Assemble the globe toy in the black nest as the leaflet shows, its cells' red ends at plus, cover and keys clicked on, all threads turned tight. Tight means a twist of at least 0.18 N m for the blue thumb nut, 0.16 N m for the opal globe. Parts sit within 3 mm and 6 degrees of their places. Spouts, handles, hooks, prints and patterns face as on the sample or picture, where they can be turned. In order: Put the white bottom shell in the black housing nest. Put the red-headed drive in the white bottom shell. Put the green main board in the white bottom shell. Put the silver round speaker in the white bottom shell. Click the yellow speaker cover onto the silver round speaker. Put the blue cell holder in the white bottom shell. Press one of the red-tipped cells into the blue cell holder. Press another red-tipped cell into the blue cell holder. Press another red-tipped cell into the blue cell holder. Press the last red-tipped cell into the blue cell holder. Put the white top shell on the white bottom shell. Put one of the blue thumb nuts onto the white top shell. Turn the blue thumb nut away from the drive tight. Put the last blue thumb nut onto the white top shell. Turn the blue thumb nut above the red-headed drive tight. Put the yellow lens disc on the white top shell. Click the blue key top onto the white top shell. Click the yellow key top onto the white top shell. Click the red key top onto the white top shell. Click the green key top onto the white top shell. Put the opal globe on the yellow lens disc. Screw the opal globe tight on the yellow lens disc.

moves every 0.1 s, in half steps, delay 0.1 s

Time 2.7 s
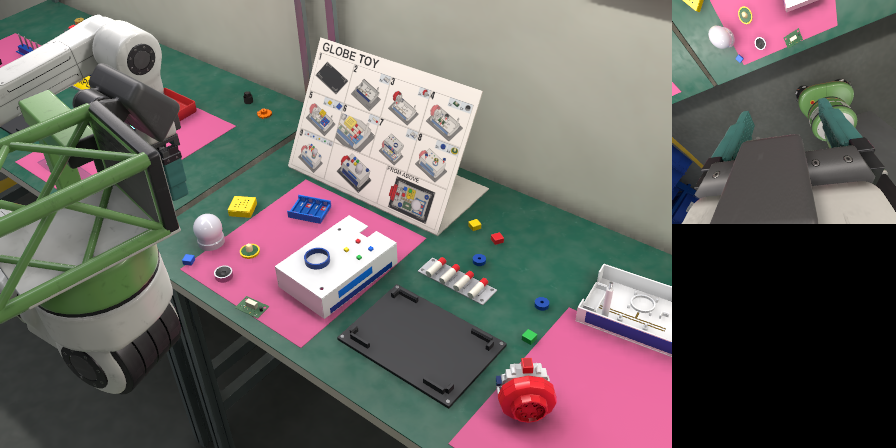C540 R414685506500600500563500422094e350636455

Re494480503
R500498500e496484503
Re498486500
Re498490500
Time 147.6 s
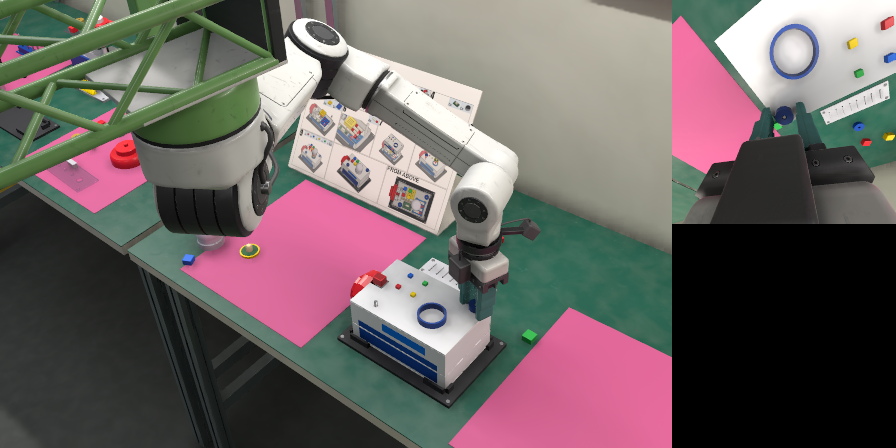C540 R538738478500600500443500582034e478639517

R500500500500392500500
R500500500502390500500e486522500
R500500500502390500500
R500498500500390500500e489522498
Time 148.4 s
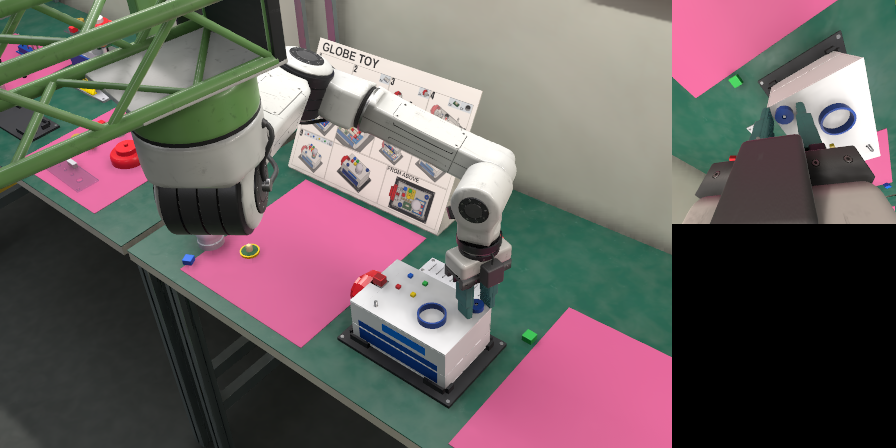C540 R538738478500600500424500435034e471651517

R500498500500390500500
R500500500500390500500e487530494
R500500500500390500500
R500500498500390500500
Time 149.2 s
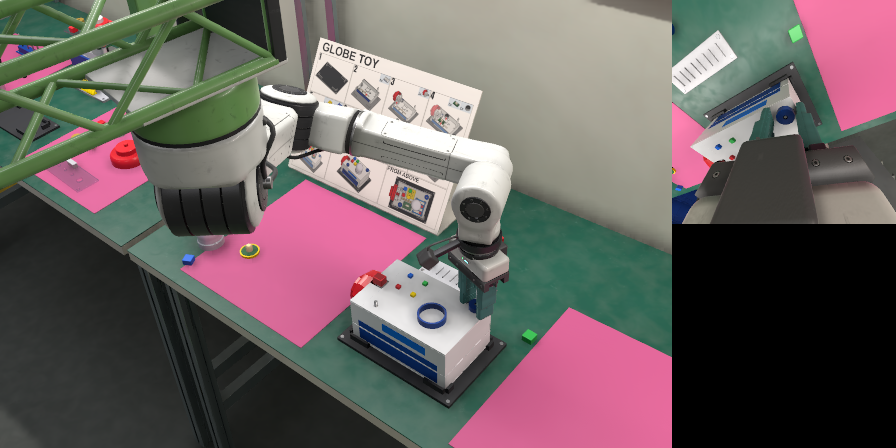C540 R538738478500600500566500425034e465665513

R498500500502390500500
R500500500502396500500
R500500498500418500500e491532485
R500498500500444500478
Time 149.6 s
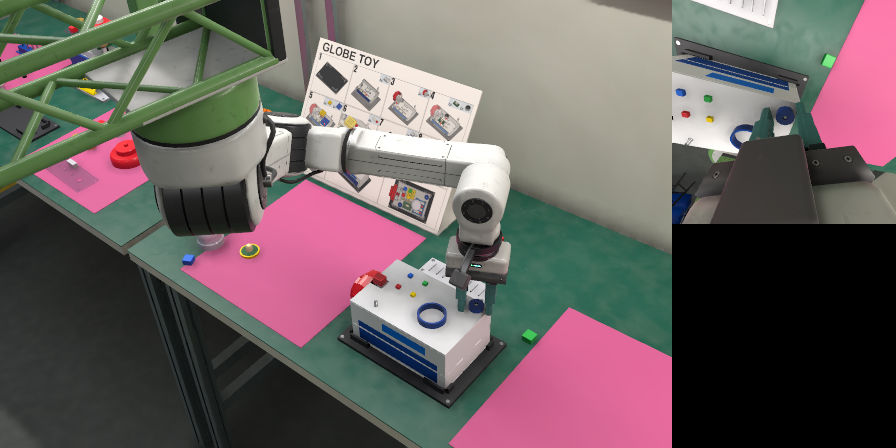C540 R538738478500600500598500481034e462672510

R500498500500470500500
R500500500
hold
hold
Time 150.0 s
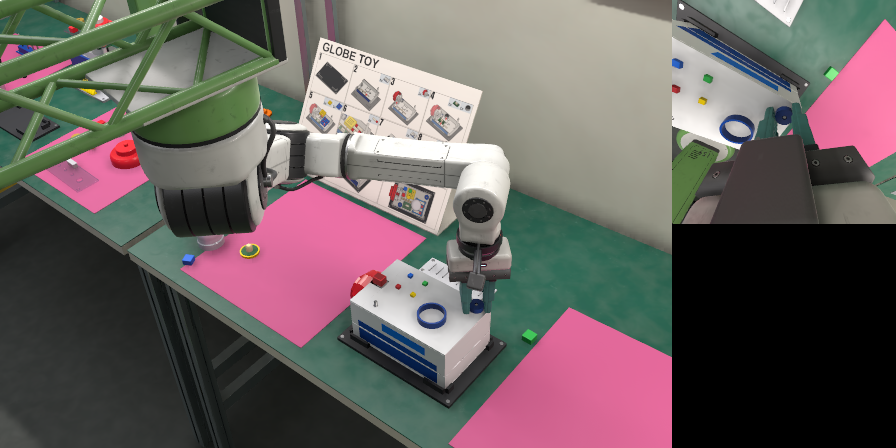C540 R538738478500600500600500501024e462675509

hold
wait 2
R500500500500522500500
R500500500500548500500
R500500500500576500500e509466517
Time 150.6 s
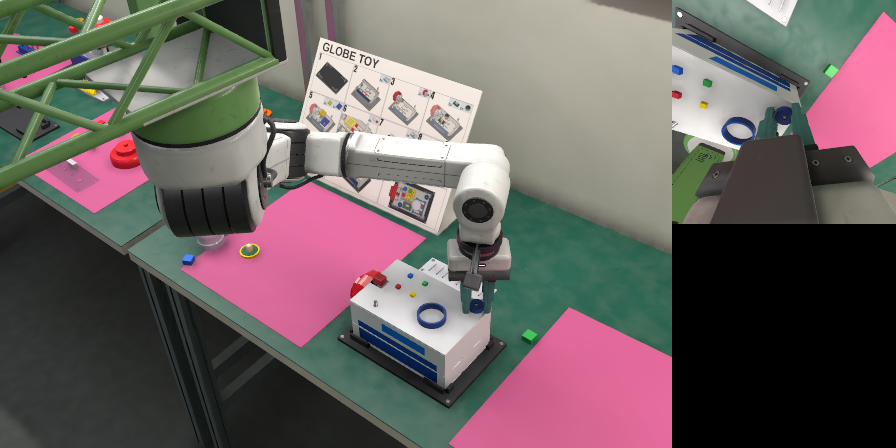C540 R538738478500600500599500484023e462673510

R498500500500596500500
R498500500500608500500
R498500500500610500500e515456518
R498500500500610500500
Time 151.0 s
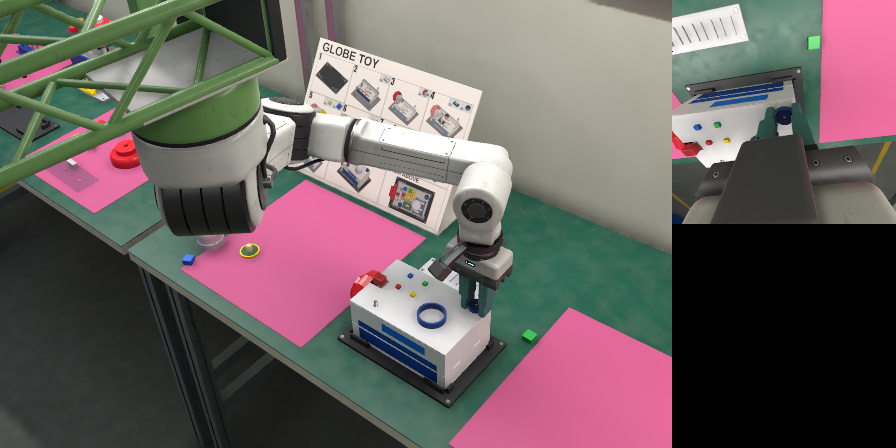C540 R538738478500600500563500422023e465665513

R498500500500610500500
R498500500500612500500e516460511
R498500500500610500500
R498500500500610500500
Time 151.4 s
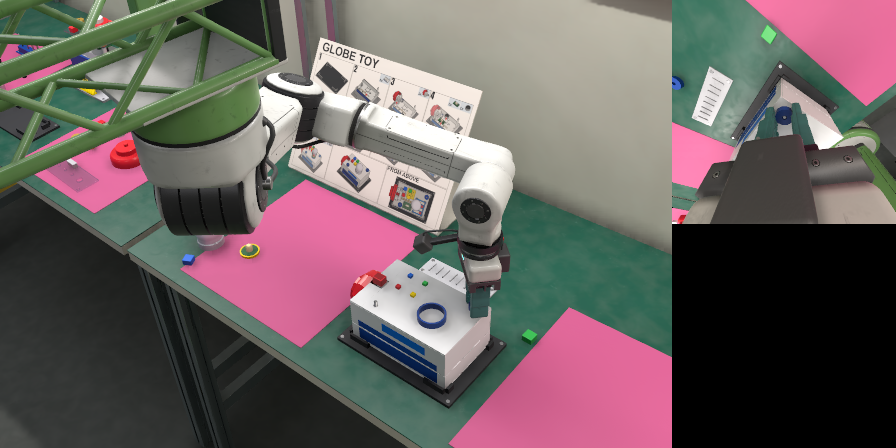C540 R538738478500600500489500401023e469657515

R498500502500610500500e517464507
R498500502500610500500
R498500502500610500500
R498500502500610500500e517468503
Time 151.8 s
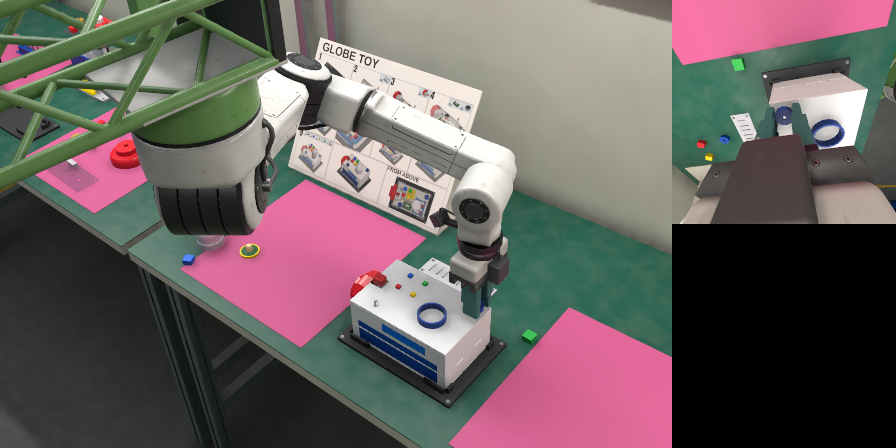C540 R538738478500600500422500438023e472650517

R498500500500610500500
R498500502500610500500
R498500500500612500500e516472501
R498500502500612500500
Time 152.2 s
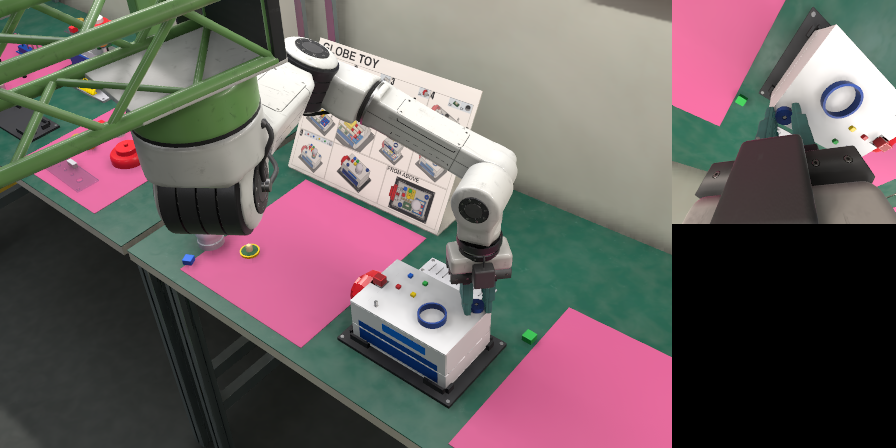C540 R538738478500600500401500512023e475644517

R498500502500610500500
R498500502500610500500e514476500
R498498500500610500500
R498498500500610500500
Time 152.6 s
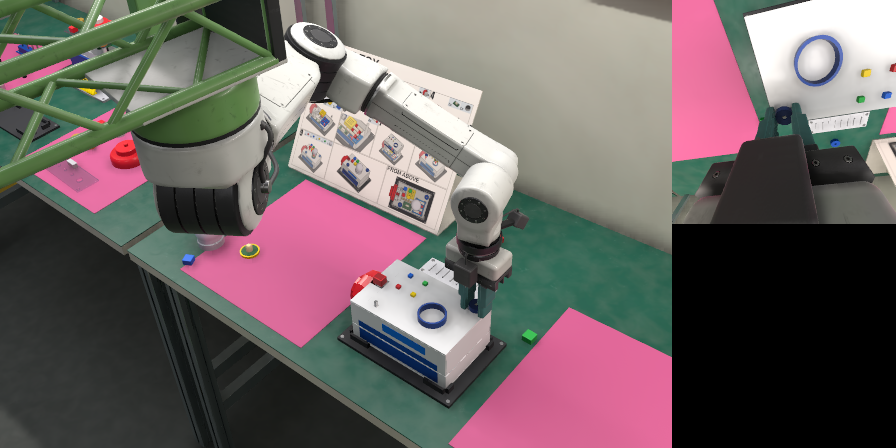C540 R538738478500600500439500579023e478639517

R498498500500606500500e516478497
R500498502500586500500
R500498502500560500500
R500500502502532500500
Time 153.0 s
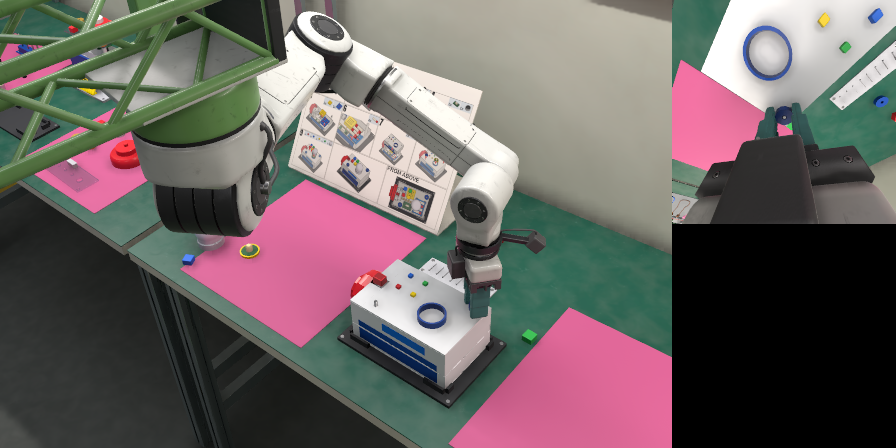C540 R538738478500600499493501600024e480636517

R498500500502514500500
hold
hold
R500498500500502500510
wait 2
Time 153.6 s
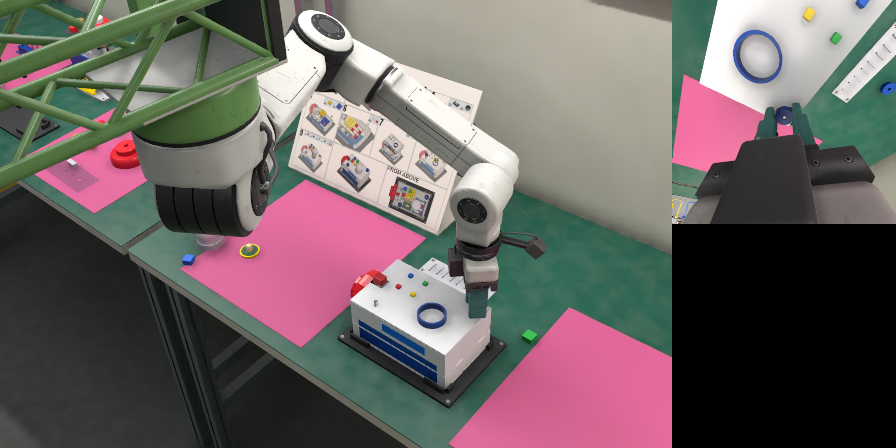C540 R538738478500600500499500600024e480636517

hold
hold
R500500500
hold
hold
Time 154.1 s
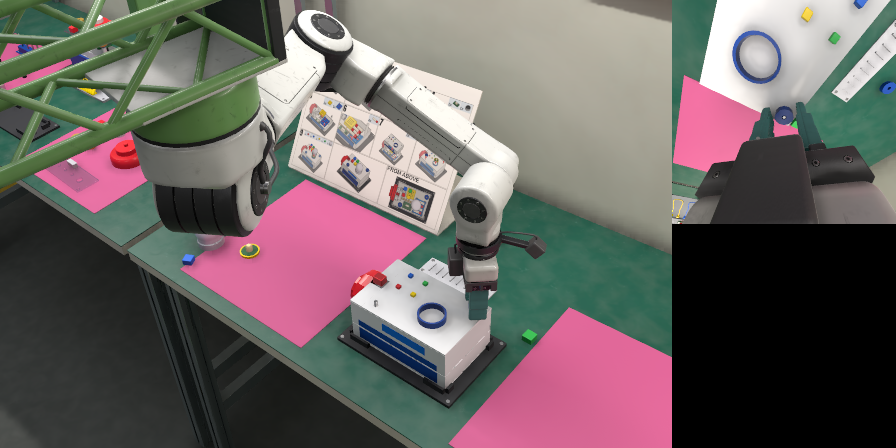C540 R538738478500600500499500600034e480636517

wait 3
R500500498
hold
hold
R500500500
hold
hold
R500482502500498500500
R505464505500492500506
R519456525500466500500
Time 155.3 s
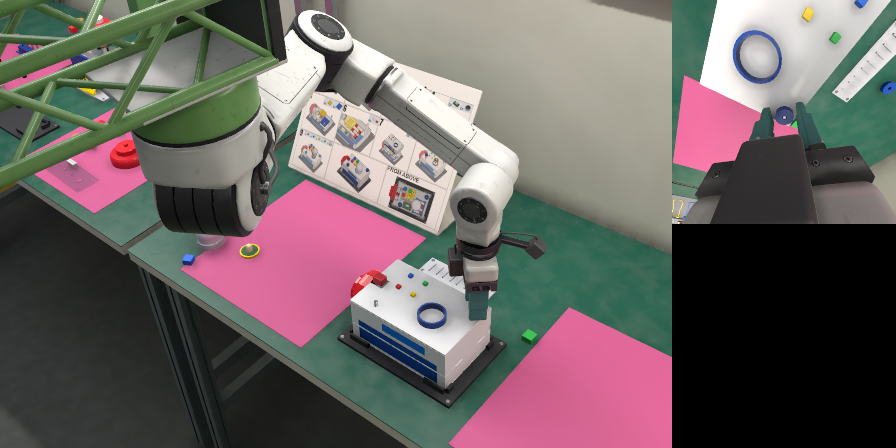C540 R538736478500600500498500600034e479634517

R530460545500438500500e492480503
R538470564500414500500e494488501
R539478572500402500500e498498500
R534488577500396500500e496506501
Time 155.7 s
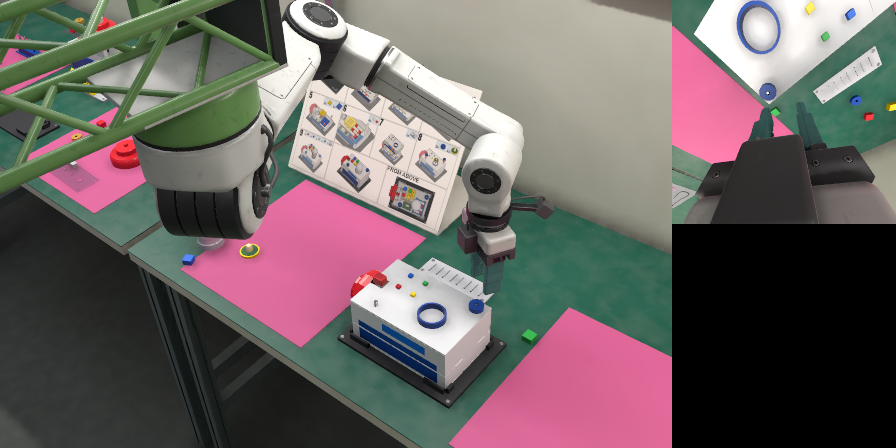C540 R545728488500600500452500588040e478631518

R528498576500396500500e496512501
R520500580502398500500e496510501
R514508581502398500500e498514500
R506518580500400500500e498520500
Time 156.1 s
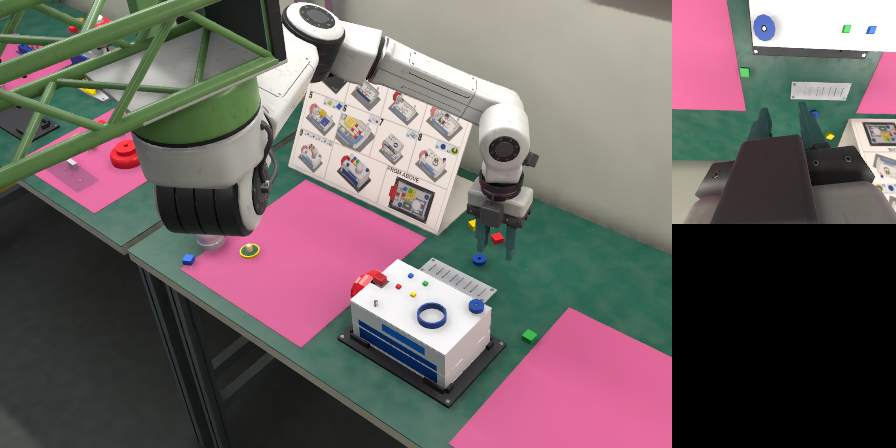C540 R550728505500600500405500532040e477634518

R501528577500404500500e496526499
R495548566502416500500e497540496
R494568558502428500500e505550493
R490592557502430500500e508564488
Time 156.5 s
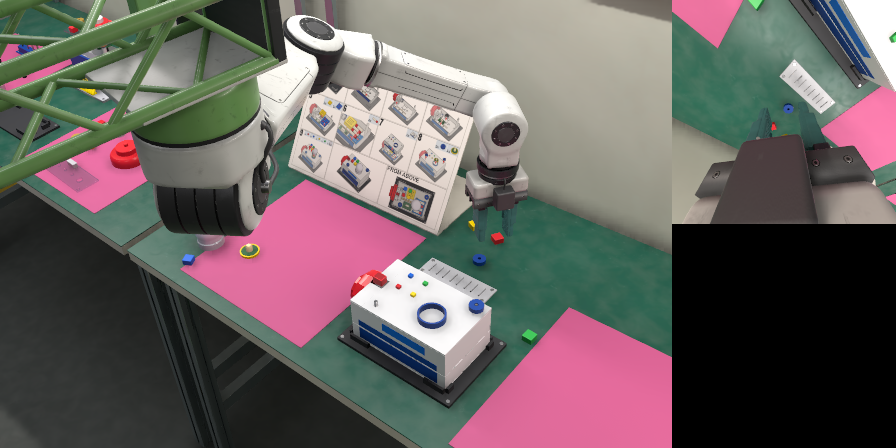C540 R550736520500600500406500467040e477642517

R486598559502430500500e511572484
R484586547500442500500e509564482
R490562534502460500500
R495532517502480500500
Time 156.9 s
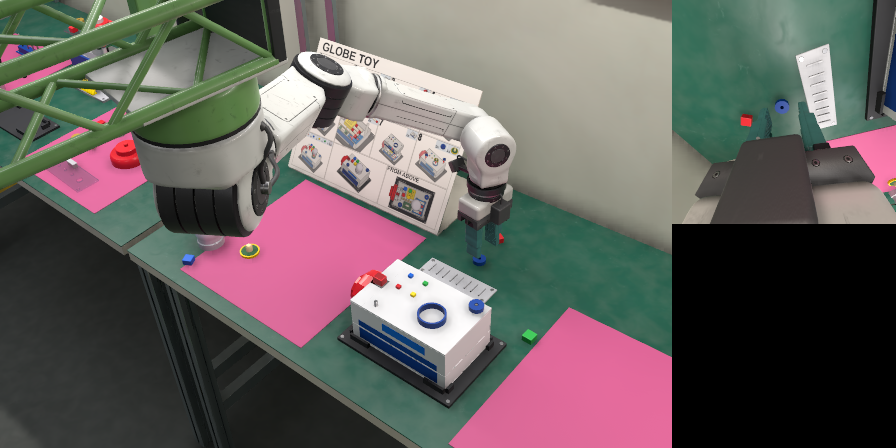C540 R548754531499600499430499429040e479655514

hold
R500500500
hold
hold
hold
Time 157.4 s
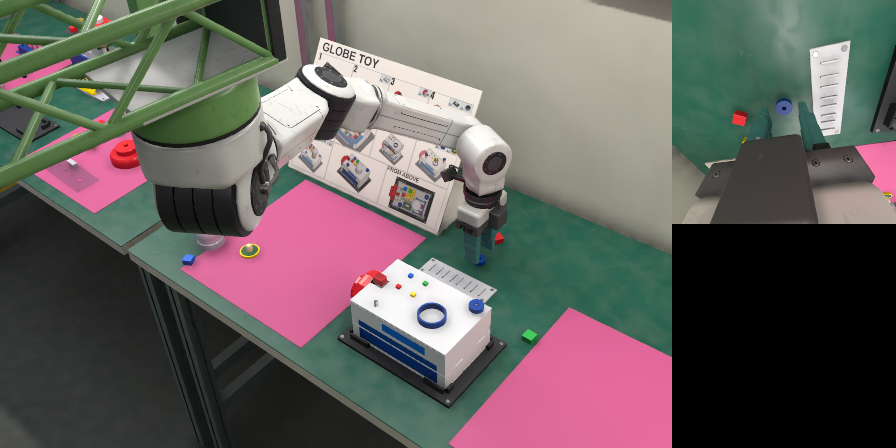C540 R547757532499600500433500425040e479656513

R500498500
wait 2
R500508500
R500516498
R500524498500500498500
R500526498
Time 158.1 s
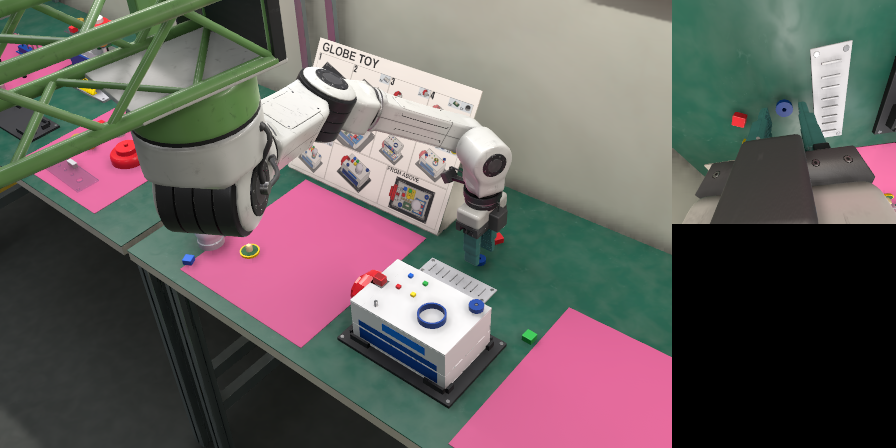C540 R547759532500600500433500425040e480658512

R500518500
hold
hold
R500500500500500500472
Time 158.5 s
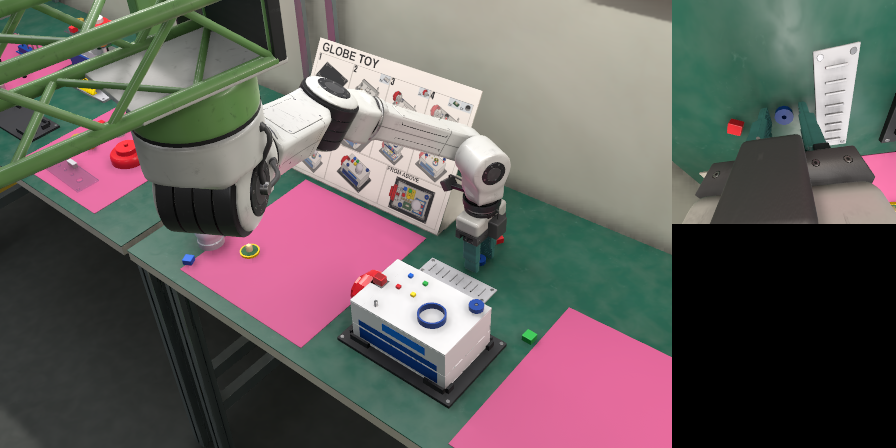C540 R547763532500600500433500425040e480660511

hold
hold
R500498500
hold
hold
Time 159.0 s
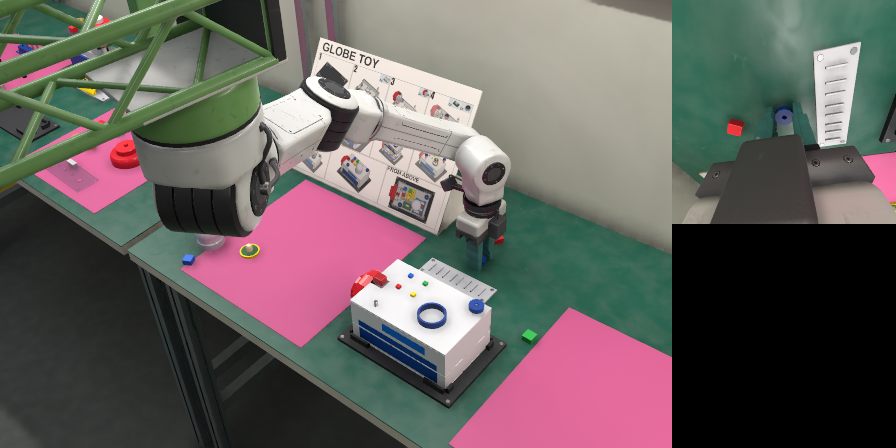C540 R547763532500600500433500425025e480660511

hold
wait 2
Re491516497
Re483532493
Re482536491
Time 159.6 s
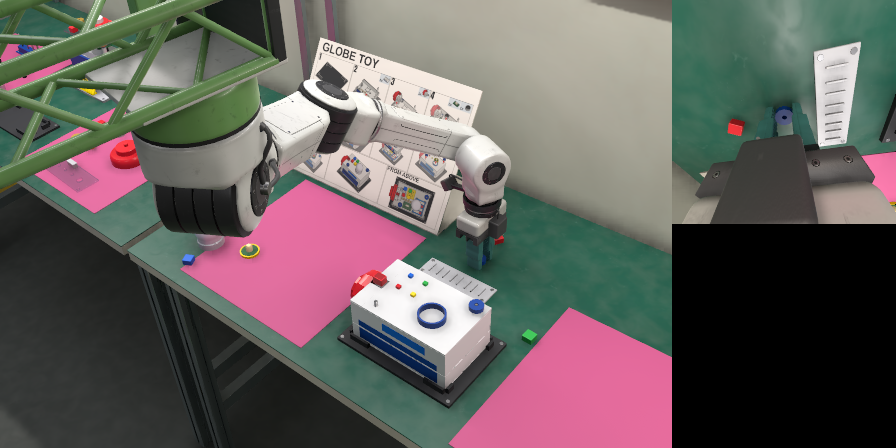C540 R547762532500600500433500425025e478663511

Re486532490
Re488532488
Re490534488
Re492526489
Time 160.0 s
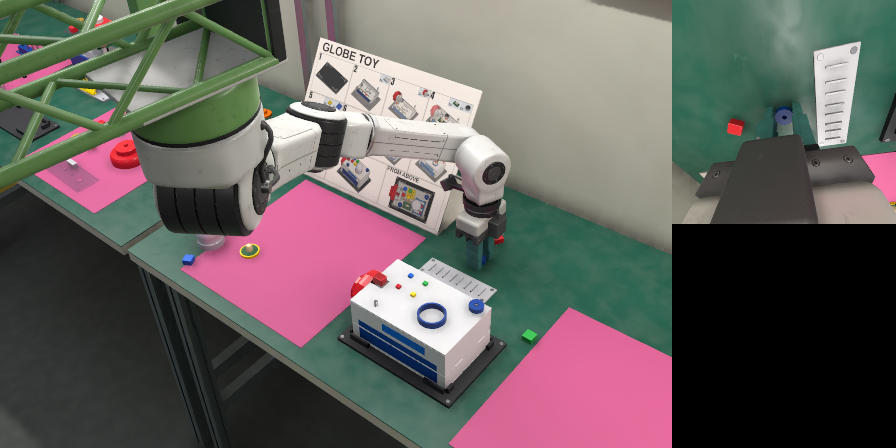C540 R547762532500600500433500425025e476670508

hold
hold
hold
R499482496500496500500
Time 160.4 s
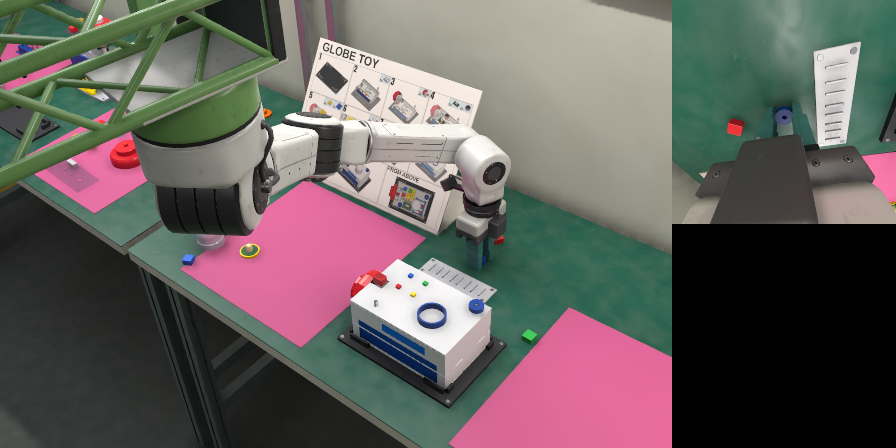C540 R547763532500600500433500425025e475672508

R500462490500488500500
R500436476500466500500
R501416457500442500500
R499400445500424500500
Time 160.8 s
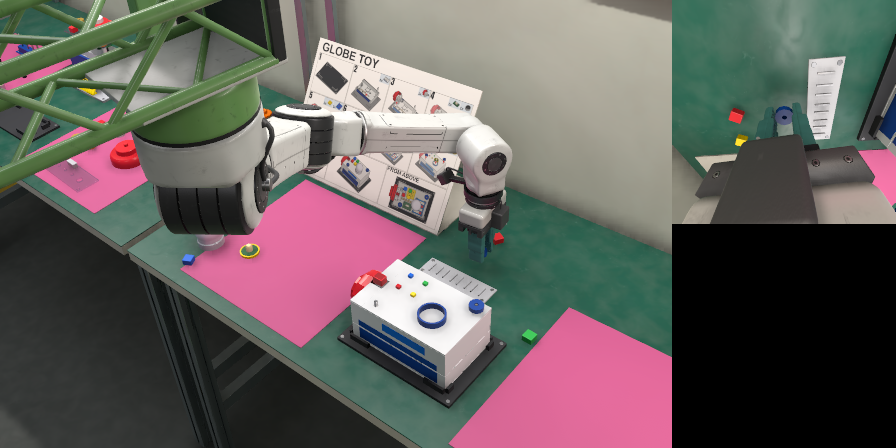C540 R548751527501600500452501412025e470668511

R498396441498420500500e475464521
R499412449498432500500
R499436462498452502500
R500466480498474502500
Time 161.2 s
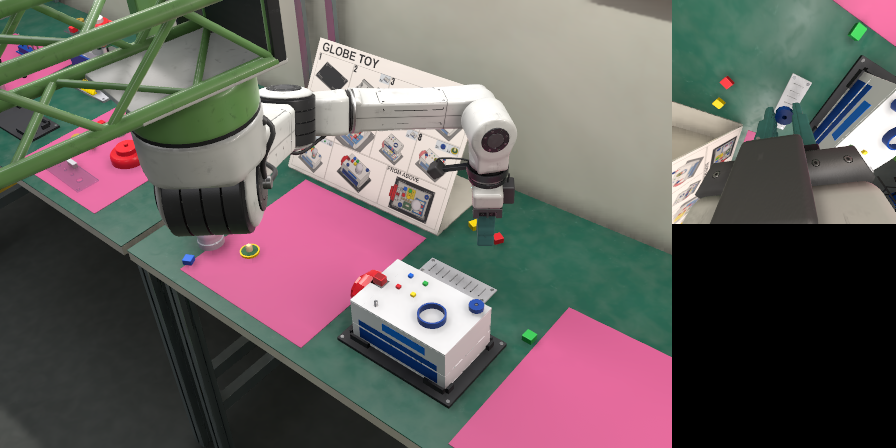C540 R547734518501600501495501400025e466662514

hold
hold
hold
R500500498
B499502500
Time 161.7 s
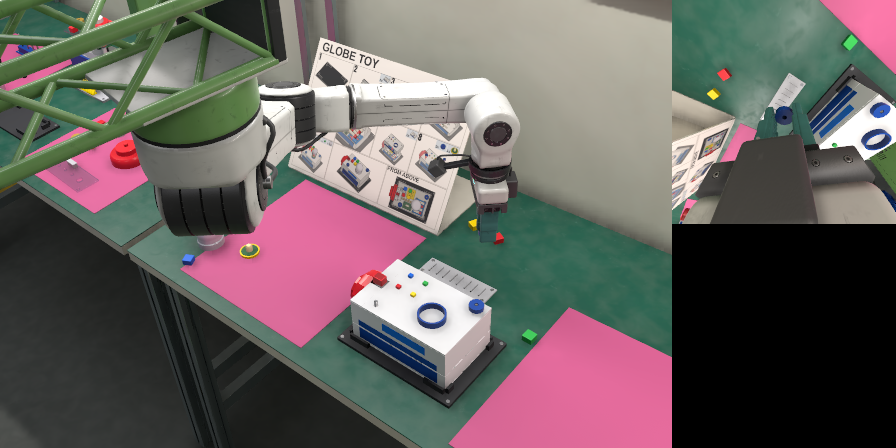C540 R547731516500600500502500400025e466661514

B495507500
B490514500
B486521500
B482526500
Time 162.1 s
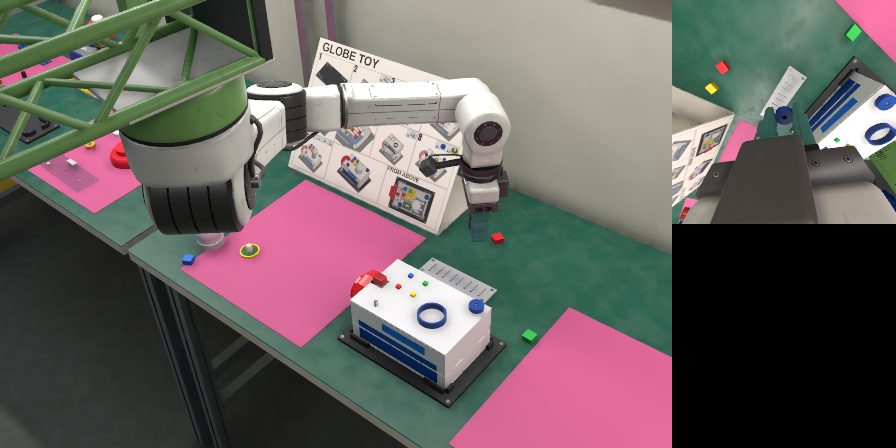C540 R541731518500600500502500400025e459661516

B478531500
B475535500
B474538500
B474538500
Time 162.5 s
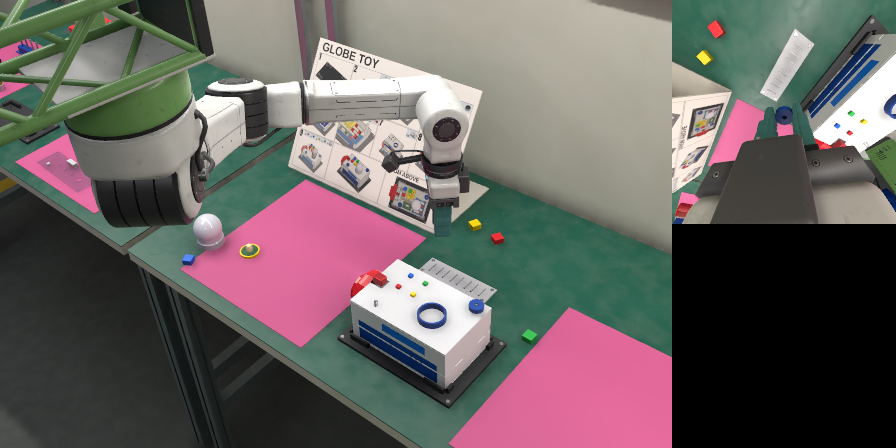C540 R526731522500600500502500400025e446661520

B474537500
B476535500
B479531500
B482526500
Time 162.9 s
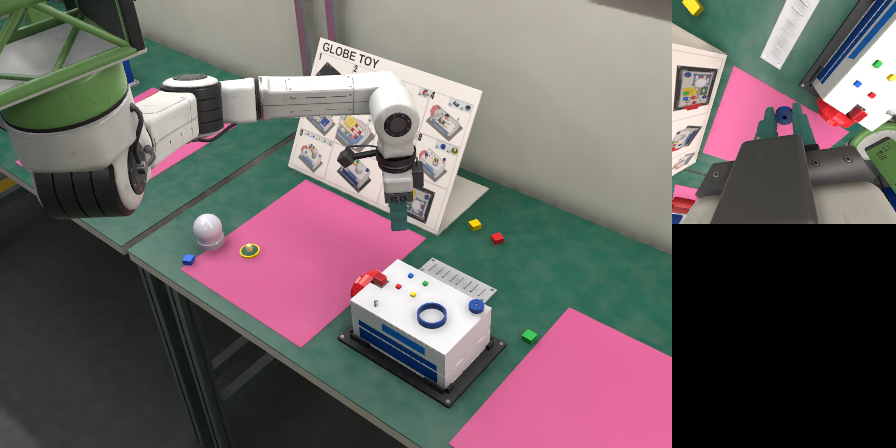C540 R505731529500600500502500400025e424661527

B486519500
B491512500
B496506500
hold
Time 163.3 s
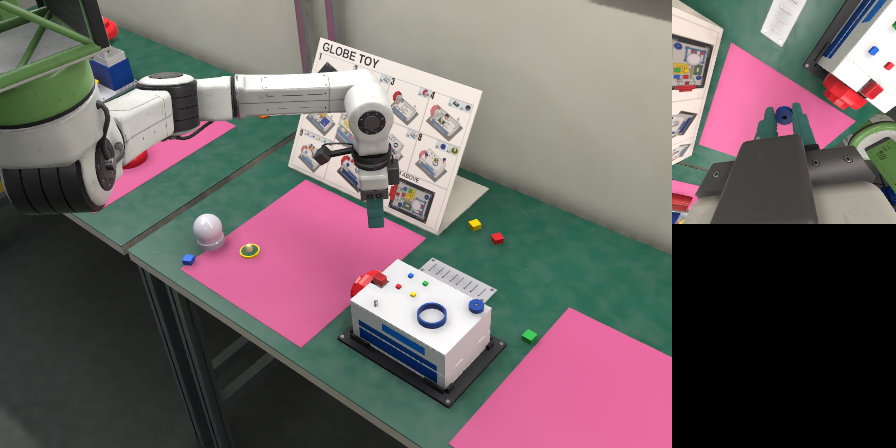C540 R498731531500600500502500400025e417661529

hold
hold
R499496484500480500500
R498492468500456500500
R500490451500434500500
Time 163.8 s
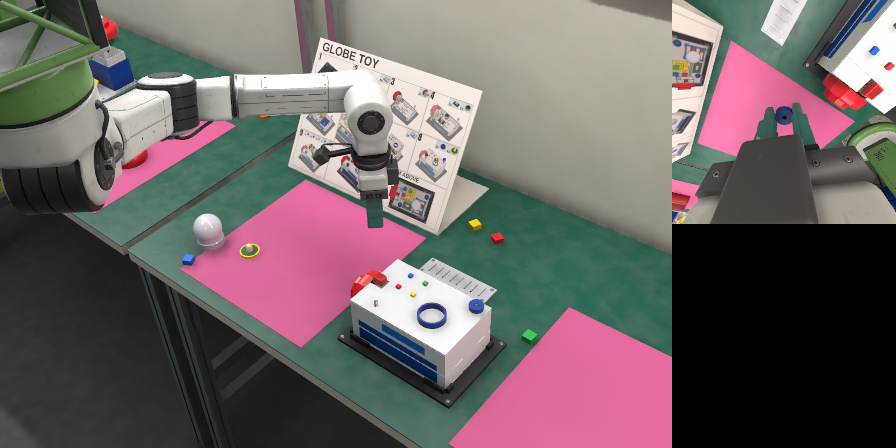C540 R498731528500600500512500401025e416663529

R498488441500420500500e499520492
R499486435500412500500e501520492
R497486436500410500500e502524489
R497488436500410500500e505532485
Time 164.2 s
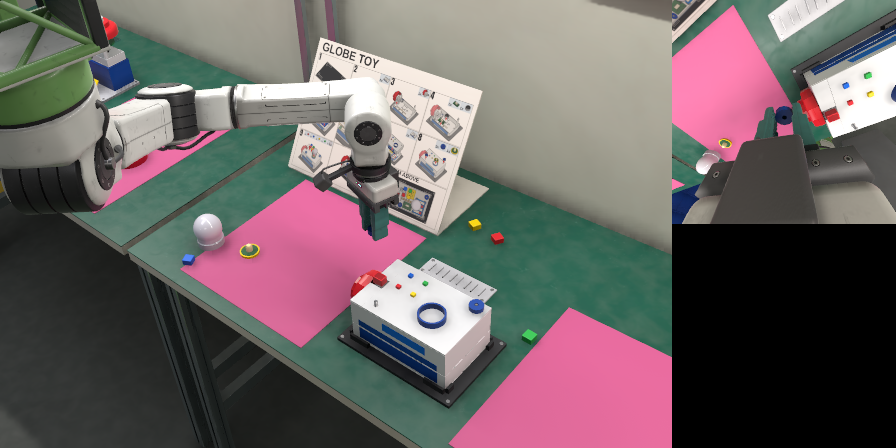C540 R498728516500600500564500423025e416667527

R498488433500410500500e507536483
R498492433500408500500e510538478
R499496435500408500500e512542476
R499502435500410500500e514544473
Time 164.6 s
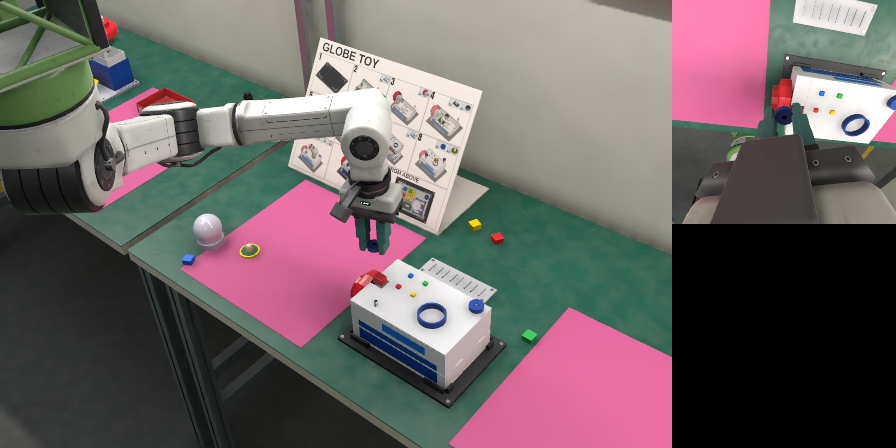C540 R497726503500600500598500478025e418675522

R499506435500410500500e515528481
R497514436500410500500e516514487
R497522438498414500500e514512487
R499530449498432500500e509524482
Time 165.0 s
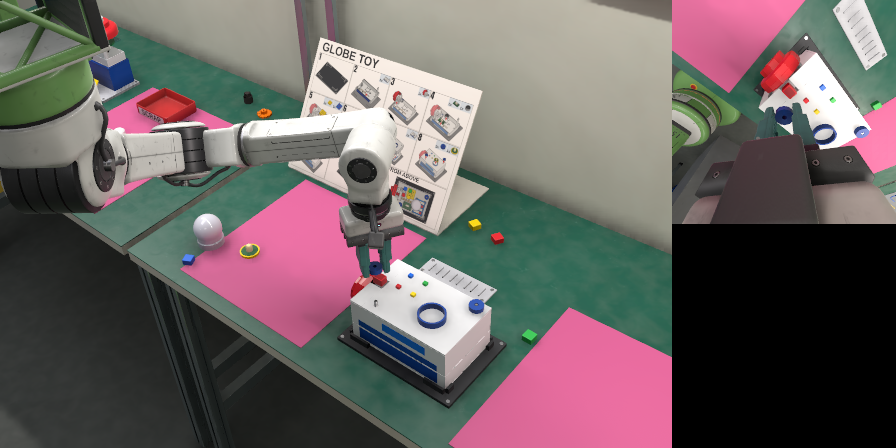C540 R497729489500600501591500541025e421680519

R498532466500454500500
R499522482500476500500
hold
R500500500500498500500
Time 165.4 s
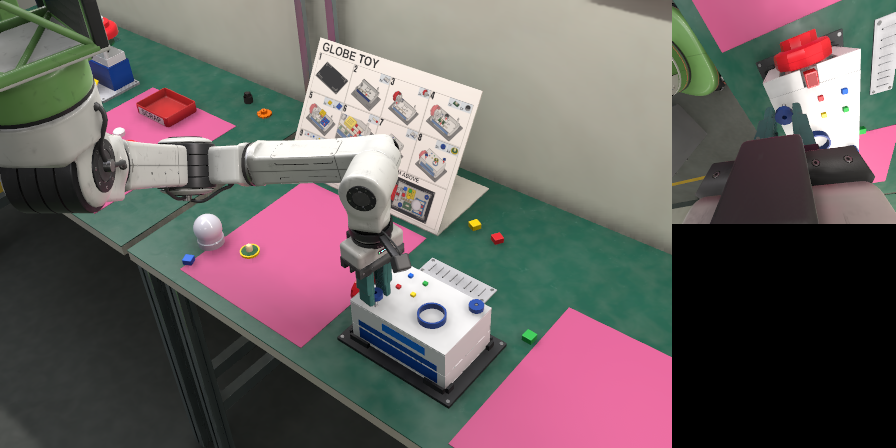C540 R497734483500600500576500565025e421684516

hold
hold
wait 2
R500500500500486500500
R500502500500472498500
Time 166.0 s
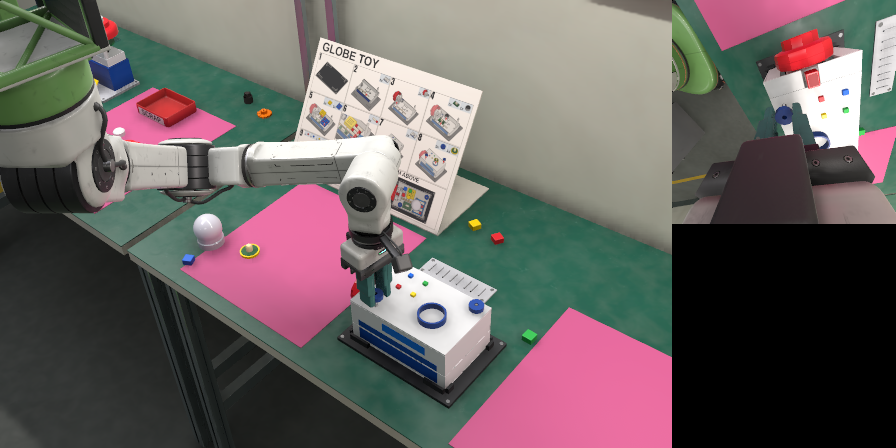C540 R497734483500600500575500566025e421684516

R500506500500466498500
R500508502500468500500
R498514502500480500500e497508494
R498518500
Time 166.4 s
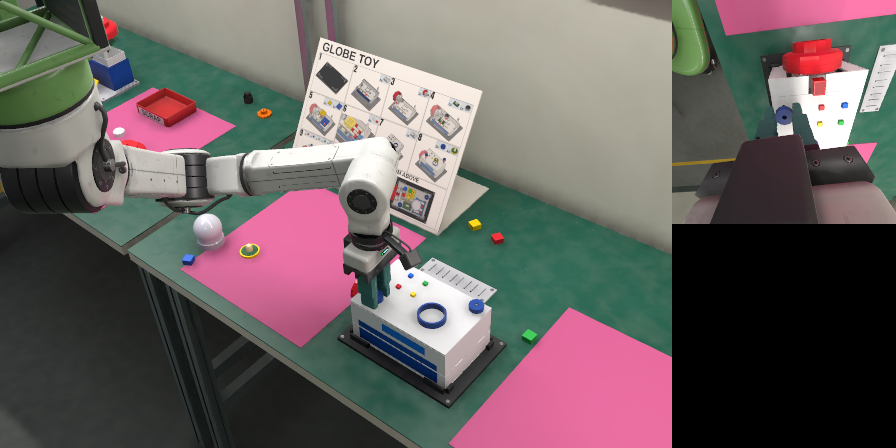C540 R497735483500600500557500582025e420688513

R500516500
hold
R500500500
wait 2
R500500500500522500500
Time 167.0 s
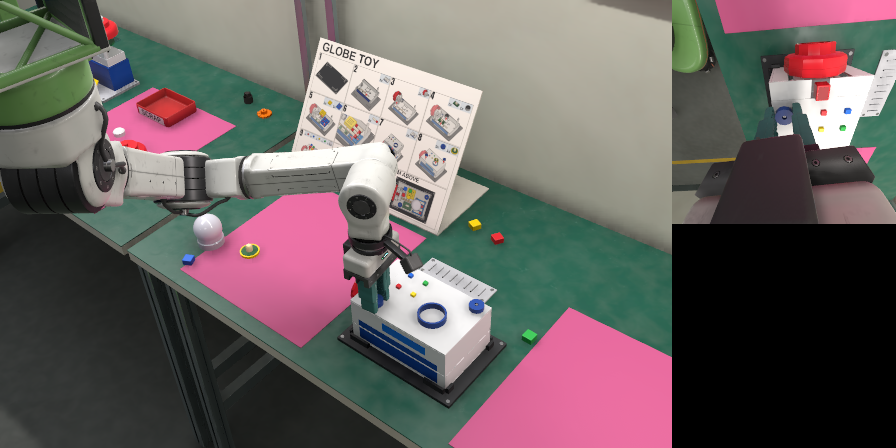C540 R497737483501600500557500582025e419689513

R500500500500548500500
R500500500502578500500e508464525
R500500500502600500500
R500500500502610500500e514450532
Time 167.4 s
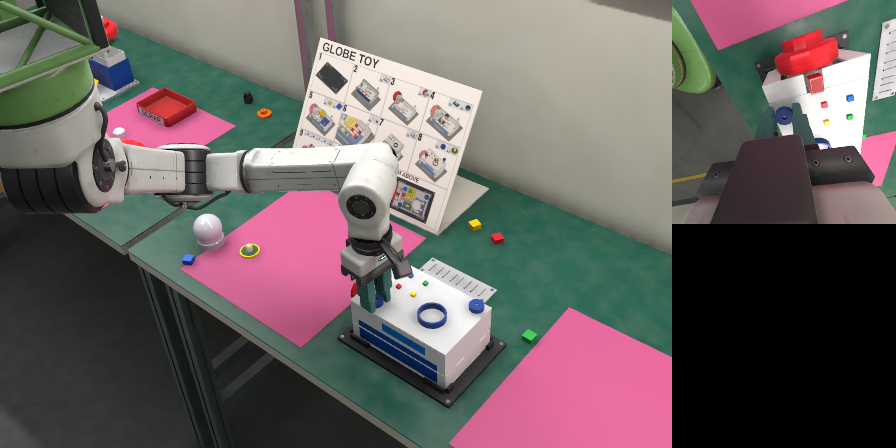C540 R497738483501600500580500560025e420685515

R500500500502612500500
R500500500500612500500e515452526
R500500500500612500500
R500500500502612500500e516452522
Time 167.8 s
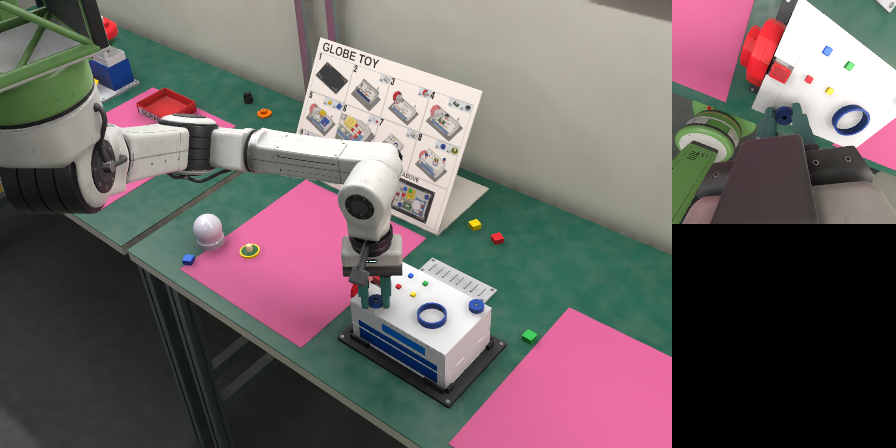C540 R497738483500600500599499485025e423675521

R500500500502614500500
R498500500500614500500
R498500500500612500500e517458513
R498500500502612500500
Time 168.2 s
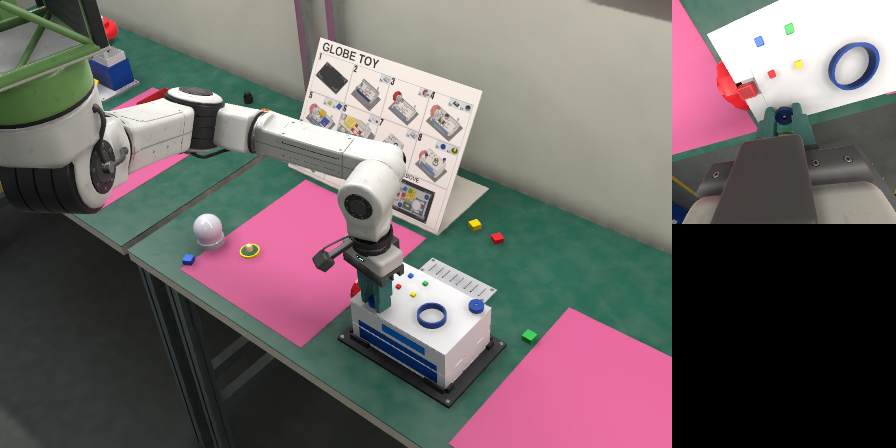C540 R497738483501600500557499418025e426666525

R498500500502614500500
R498500500502614502500e518462509
R498500502502612502500
R498500502502612500500
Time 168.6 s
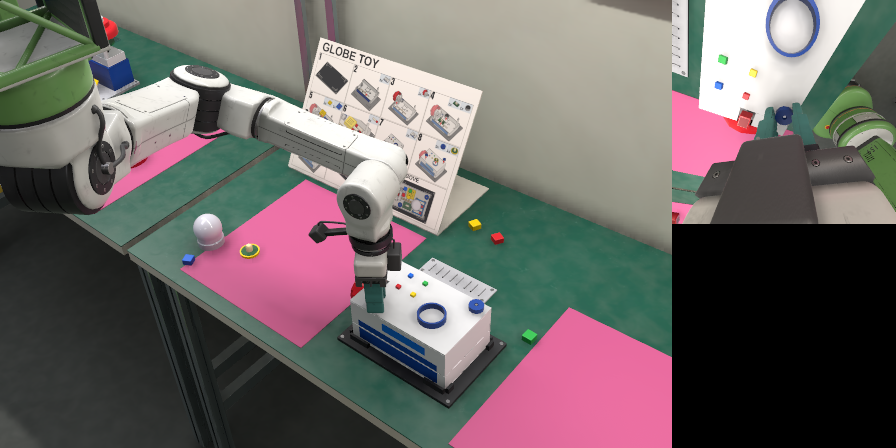C540 R497738483501600500469500405025e431656528

R498500502502612500500e517464505
R498500502502614500500
R498500502502614500500
R500500502502612500500e516470501
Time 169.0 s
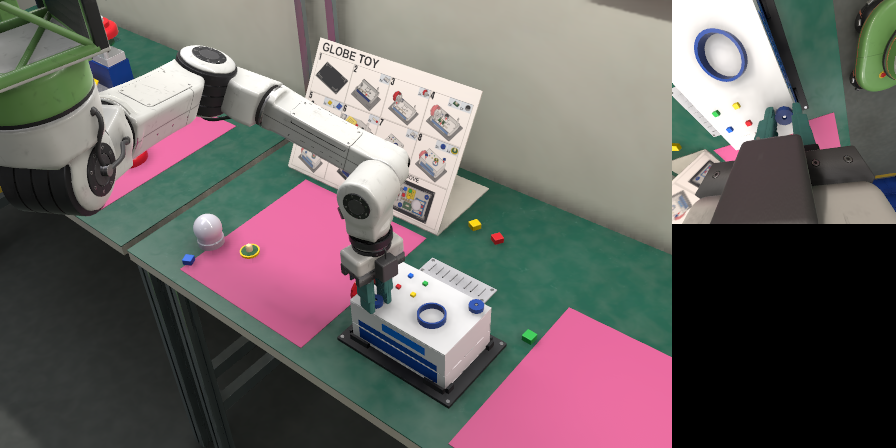C540 R497738483501600499415500448025e433651528

R500500502502612500500
R500500502504614499500
R500500502502614500500e516472499
R500500502502612500500
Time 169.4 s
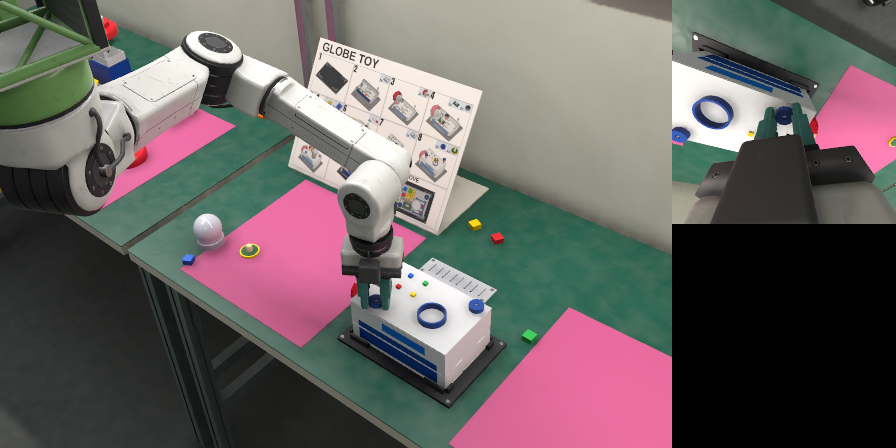C540 R497738483500600500407500536025e437644528

R500500502500612498500
R500500502500612498500e512478498
R500500502502608500500
R500500502502586500500
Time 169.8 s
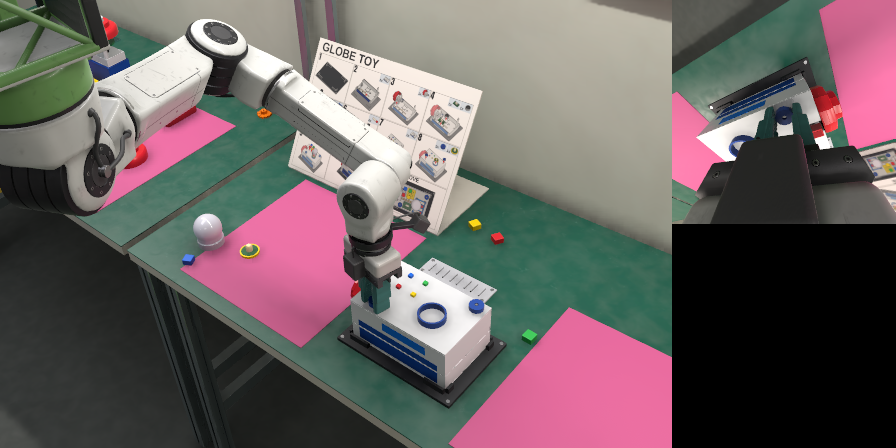C540 R497738483500600500461500592025e440639528

R500500500500560500510
R500500500500530500500
R500500500500510500500
hold
